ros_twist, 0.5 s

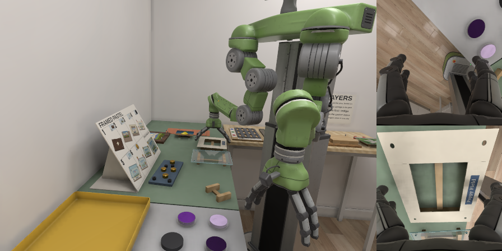R 75 -405 31, 0 1 -100, -82 57 0, 126, tips 18 -99 129, 18 100 131, -18 99 131, -18 -99 131. L 411 393 139, 0 0 -100, 17 -98 0, 126, tips 18 74 147, 18 -74 147, -18 -74 147, -18 74 147. Base. Camera 823 708 478, -44 -86 -26, -89 45 4

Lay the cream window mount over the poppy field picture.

right_twist: {linear: {x: 0.001, y: 0.000, z: -0.020}, angular: {x: -0.01, y: 0.00, z: 0.00}}
right_gripper: {position: 0.126}
right_thumb: {thumb_x: 0.000, thumb_y: 0.000, thumb_z: 0.000}
right_index: {index_x: 0.000, index_y: 0.000, index_z: 0.000}
right_middle: {middle_x: 0.000, middle_y: 0.000, middle_z: 0.000}
right_ring: {ring_x: 0.000, ring_y: 0.000, ring_z: 0.000}
left_twist: {linear: {x: 0.000, y: 0.000, z: 0.000}, angular: {x: 0.00, y: 0.00, z: 0.00}}
left_gripper: {position: 0.126}
left_thumb: {thumb_x: 0.000, thumb_y: 0.000, thumb_z: 0.000}
left_index: {index_x: 0.000, index_y: 0.000, index_z: 0.000}
left_middle: {middle_x: 0.000, middle_y: 0.000, middle_z: 0.000}
left_ring: {ring_x: 0.000, ring_y: 0.000, ring_z: 0.000}
cmd_vel: {linear: {x: 0.000, y: 0.000}, angular: {z: 0.000}}
